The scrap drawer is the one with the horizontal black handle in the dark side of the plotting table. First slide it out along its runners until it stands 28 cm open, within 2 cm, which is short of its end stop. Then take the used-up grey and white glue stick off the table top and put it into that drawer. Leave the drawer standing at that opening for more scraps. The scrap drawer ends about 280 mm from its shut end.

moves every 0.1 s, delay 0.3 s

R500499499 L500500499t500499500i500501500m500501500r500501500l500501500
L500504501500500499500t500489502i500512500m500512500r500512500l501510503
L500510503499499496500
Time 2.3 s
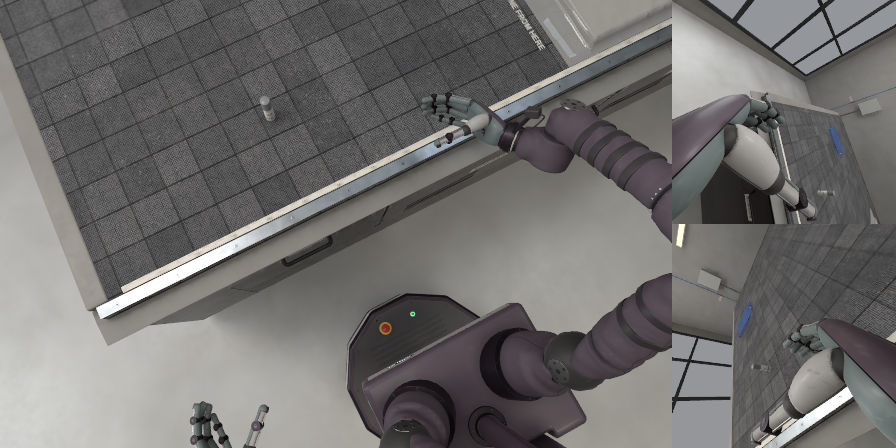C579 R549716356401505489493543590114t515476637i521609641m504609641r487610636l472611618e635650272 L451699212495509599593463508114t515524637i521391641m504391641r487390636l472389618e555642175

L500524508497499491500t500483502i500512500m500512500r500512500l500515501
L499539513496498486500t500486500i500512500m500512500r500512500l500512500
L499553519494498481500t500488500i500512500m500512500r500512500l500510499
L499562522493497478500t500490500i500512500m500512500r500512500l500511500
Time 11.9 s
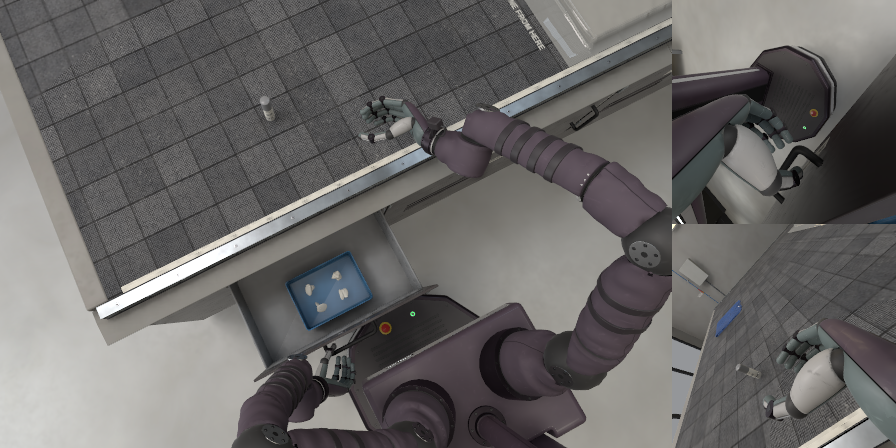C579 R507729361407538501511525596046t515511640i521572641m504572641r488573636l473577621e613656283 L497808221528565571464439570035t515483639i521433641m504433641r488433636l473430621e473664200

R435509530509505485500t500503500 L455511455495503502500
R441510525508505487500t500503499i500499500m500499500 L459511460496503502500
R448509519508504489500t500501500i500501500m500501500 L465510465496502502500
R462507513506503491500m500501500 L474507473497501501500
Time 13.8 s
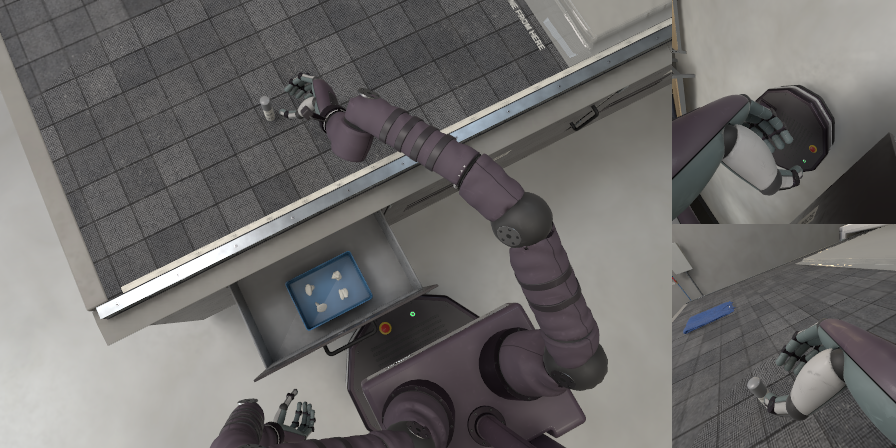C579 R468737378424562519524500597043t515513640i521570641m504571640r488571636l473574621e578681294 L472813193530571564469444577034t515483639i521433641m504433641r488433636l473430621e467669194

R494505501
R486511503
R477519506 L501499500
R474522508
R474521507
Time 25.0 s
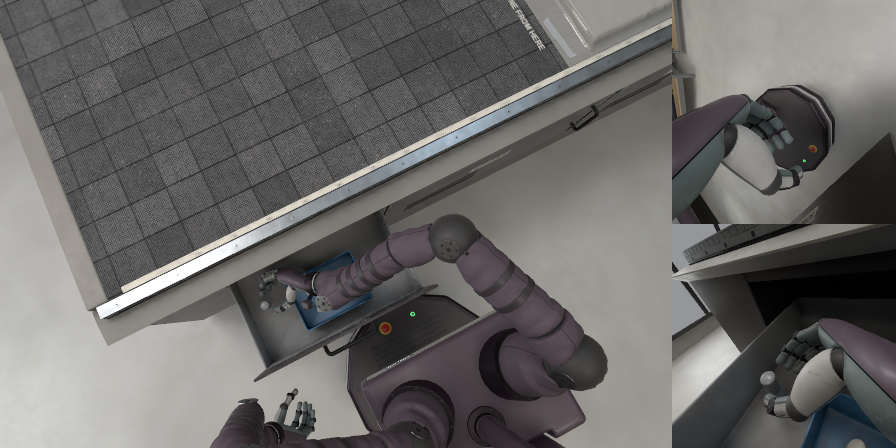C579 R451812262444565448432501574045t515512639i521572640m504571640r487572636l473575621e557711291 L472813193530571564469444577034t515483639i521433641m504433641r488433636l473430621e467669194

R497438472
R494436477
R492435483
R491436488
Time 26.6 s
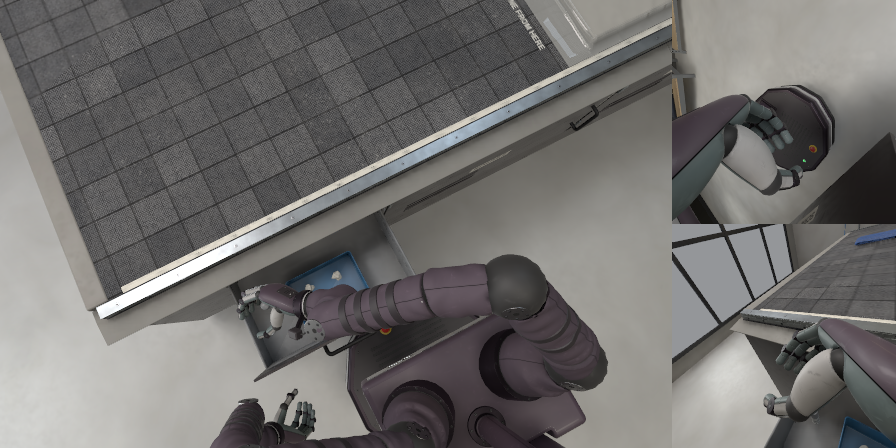C579 R449758247444565448432501573045t516512639i521572640m504571640r487572636l473575621e566665265 L472813193530571564469444577034t515483639i521433641m504433641r488433636l473430621e467669194

hold
hold
hold
hold
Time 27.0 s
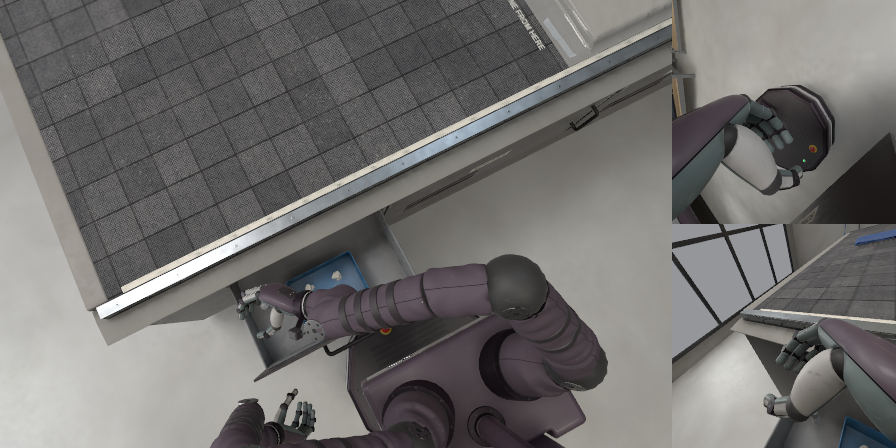C579 R449758247444565448432501573045t516512639i521572640m504571640r487572636l473575621e566665265 L472813193530571564469444577034t515483639i521433641m504433641r488433636l473430621e467669194

done
